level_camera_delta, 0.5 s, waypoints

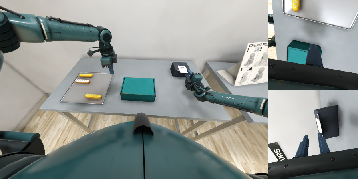R 386 416 501, 7 9 99, 0 100 -9, 26. L -140 360 444, 0 100 0, 8 0 100, 0. Base. Head 4 50. Camera 523, 0 77 64, 100 0 0

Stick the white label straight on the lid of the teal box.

R502528542500500500492 L500500501500499500500 B500500500
